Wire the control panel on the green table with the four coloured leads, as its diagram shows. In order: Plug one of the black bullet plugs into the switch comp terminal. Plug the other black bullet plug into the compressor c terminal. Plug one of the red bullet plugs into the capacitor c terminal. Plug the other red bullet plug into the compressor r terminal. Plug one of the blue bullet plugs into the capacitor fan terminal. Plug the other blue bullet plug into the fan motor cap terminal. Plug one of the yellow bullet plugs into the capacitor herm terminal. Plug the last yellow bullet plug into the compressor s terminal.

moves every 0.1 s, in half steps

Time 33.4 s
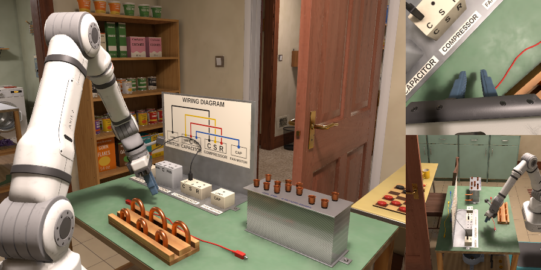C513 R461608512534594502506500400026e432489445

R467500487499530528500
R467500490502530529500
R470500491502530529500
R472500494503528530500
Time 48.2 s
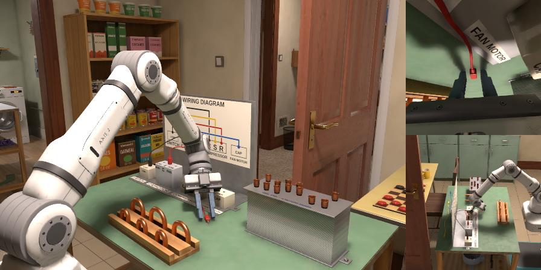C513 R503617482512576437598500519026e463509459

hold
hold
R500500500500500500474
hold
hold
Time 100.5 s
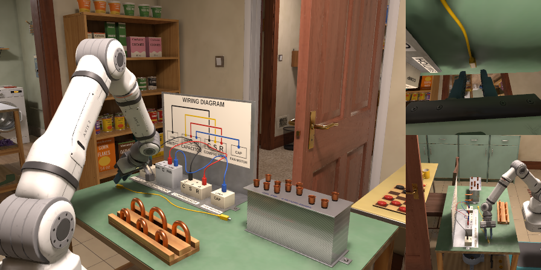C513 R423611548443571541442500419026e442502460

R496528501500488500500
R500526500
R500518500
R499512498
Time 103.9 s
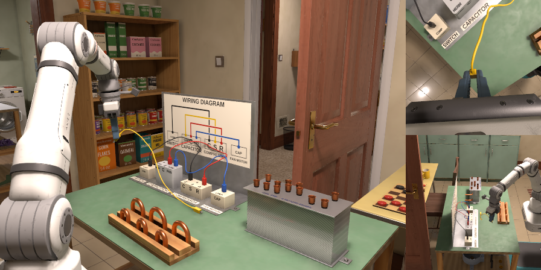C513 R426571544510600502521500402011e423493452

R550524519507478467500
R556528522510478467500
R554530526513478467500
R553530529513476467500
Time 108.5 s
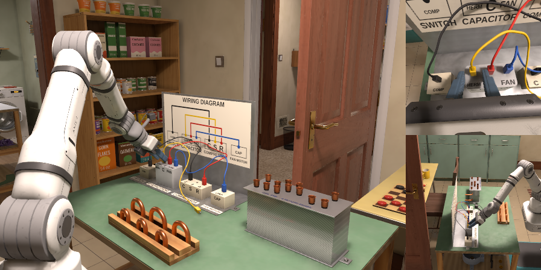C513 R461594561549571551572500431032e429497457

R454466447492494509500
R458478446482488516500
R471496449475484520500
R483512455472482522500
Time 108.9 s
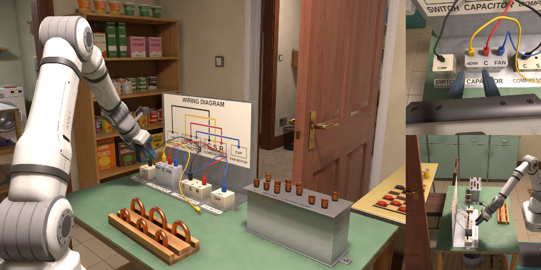C513 R454590551539580546577500436032e428490447

R488516456472478522500
R495518455472476519500
R501520453472474519500
R507520451472472517500
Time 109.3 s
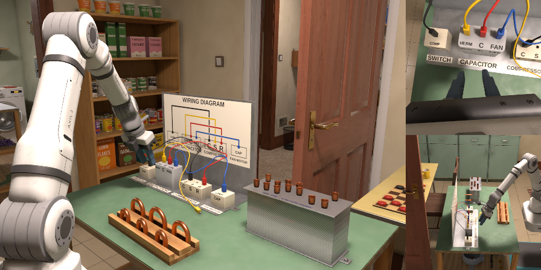C513 R452594541520592533586500449032e431489445

R512518450474470515500
R517518451474468513500
R520518451473468511500
R523516451473468508500
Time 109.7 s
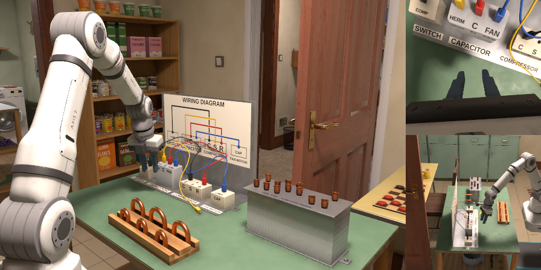C513 R455597531506598519595501468032e436489444

R524514453474468505500
R526514452472468504500
R529512452472468504500
R529512452471468502500
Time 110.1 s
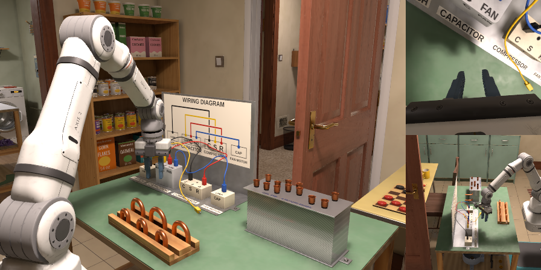C513 R461600522500600501600500490032e440491446

R529510452473468501500
R529510452473468498500
R530508451475468497500
R531508453473466495500
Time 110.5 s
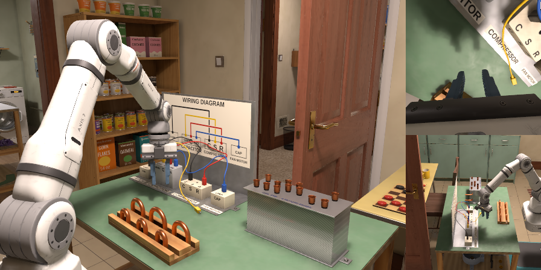C513 R467602512502599483599500513032e442493448

R533508454473466495500
R538506458475468494500
R542502459475468491500
R547500466477468490500
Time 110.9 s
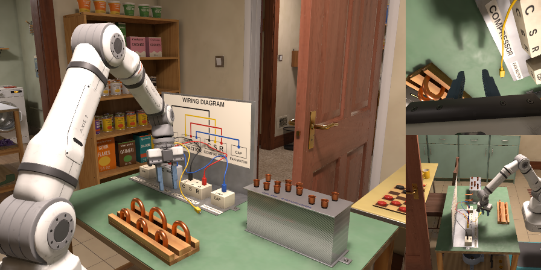C513 R474603504512594468594500535032e444494450

R551500471476466489500
R556498474477466487500
R560496479479468486500
R560496483478468484500
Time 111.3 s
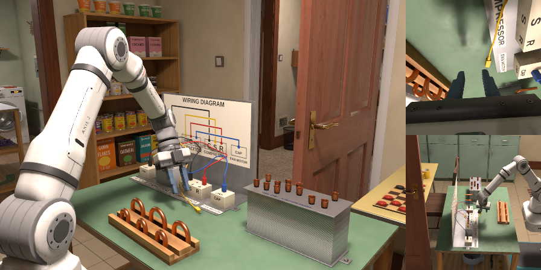C513 R485603499528587458583500556032e445496453

R559500487479470483500
R546504494482474484500
R533504497483480485500
R520506500487486487500
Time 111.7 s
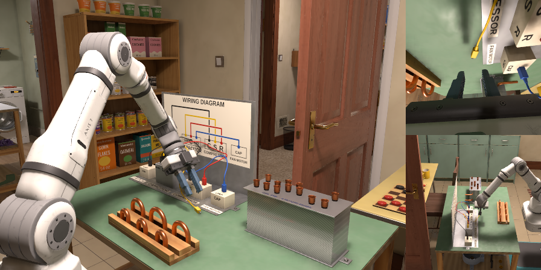C513 R495603497545577454572500570032e446499456

R511508501491492492500
R504504499496496495500
hold
R500500500
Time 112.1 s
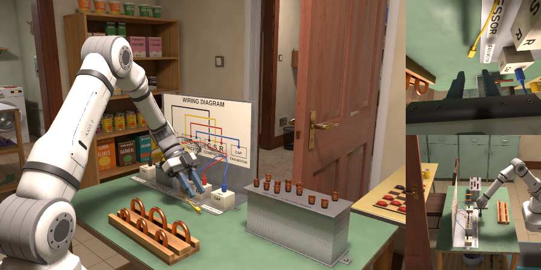C513 R496604497550573453569500573032e446501458

hold
hold
R500508500
R499516498
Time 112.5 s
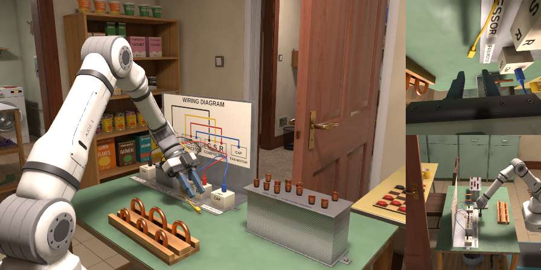C513 R497605497550573453569500573032e446501458

R499532498
R499542498500502500500
R500544500
R500538500
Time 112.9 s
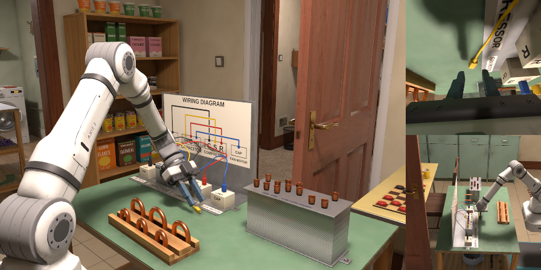C513 R496612497549573452569500572032e447505462

R500526500
R500518500
hold
R500502500
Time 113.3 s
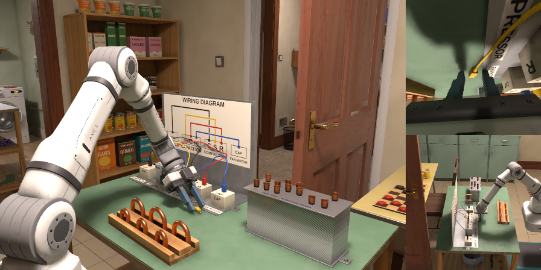C513 R496616497549573452570500572032e448507463

hold
hold
R500502500501500502468
hold
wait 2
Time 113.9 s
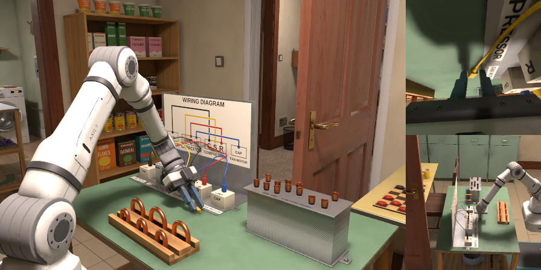C513 R497616497549573453570500572018e448506463

hold
hold
R499492498
R499478498
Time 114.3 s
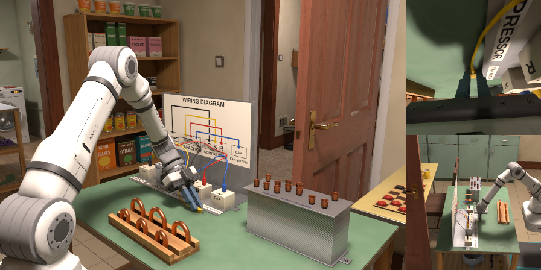C513 R496616497549573453570500572011e448506463

R493458501505502506500
R481444505514506515500
R475438510522510521500
R473442514526514523500
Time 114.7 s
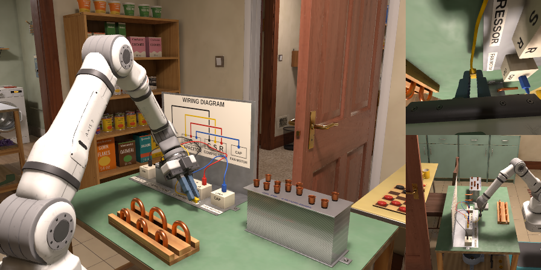C513 R493606498541581457572500569011e447499456

R479448522529516523500
R489450529530516525500
R498450537530516525500
R504450540530516522500
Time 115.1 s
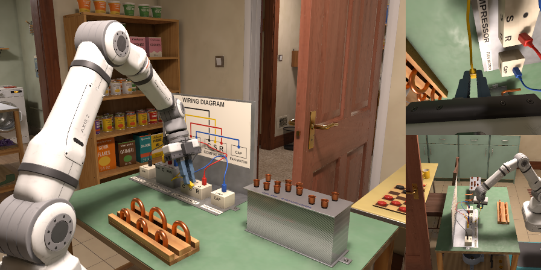C513 R490596503522593471579500561011e447493447

R505450542532516521500
R506448541532516521500
R506448541532514521500
R505448539533514520500
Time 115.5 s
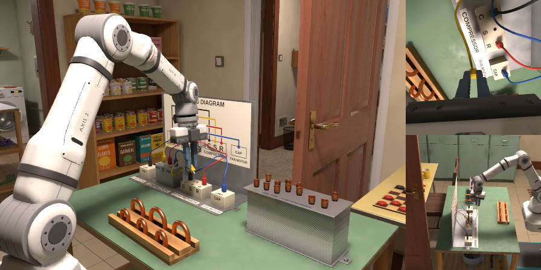C513 R491586512505599491585500552011e450490441

R502444539535514518500
R502442539535516518500
R506442541534516517500
R509442544535514516500
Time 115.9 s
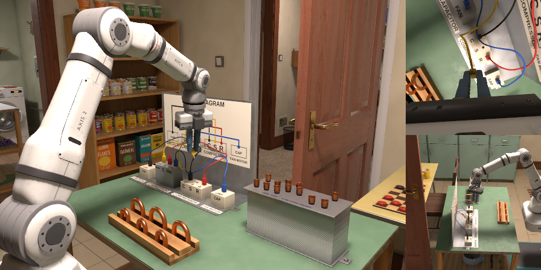C513 R492574520493599514590500543011e451488436

R511438543537514514500
R512436544537514514500
R513438543535516513500
R515442544535516513500
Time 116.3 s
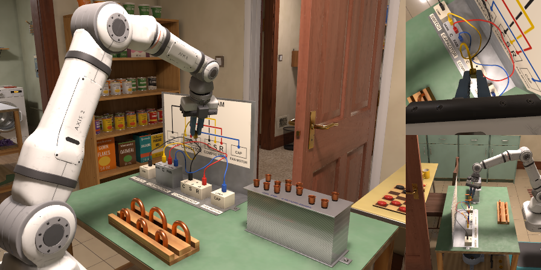C513 R494562529486591539594500533011e451486432

R514452540536516510500
R512468534537516509500
R506504518535518508500
R498550501531522507500
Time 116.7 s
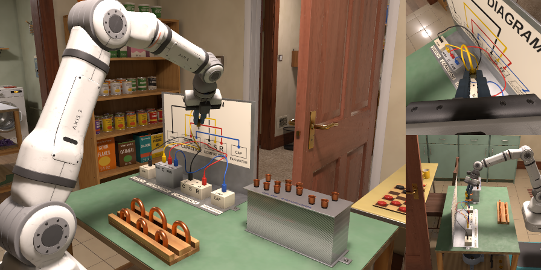C513 R496556536486577562597500522011e451485428

R493586485525524503500
R490604477518526501500
R489602473511528501500
R485592474508532501500
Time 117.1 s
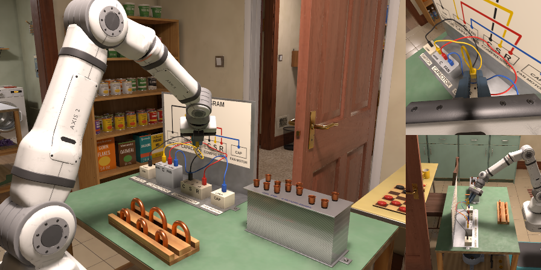C513 R495575532497568574600500505011e450484427

R484574477507534499500
R487558487504536499500
R495548497500534500500
R502548506497530502500
